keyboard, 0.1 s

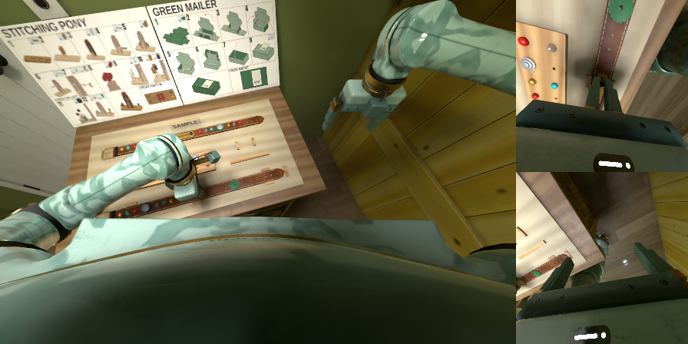R 242 370 298, 0 100 -1, 100 0 0, 110. L -181 498 161, 0 100 0, 27 0 -96, 9. Base. Camera 1398, 0 92 40, 100 0 0

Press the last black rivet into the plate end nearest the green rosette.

L> x9
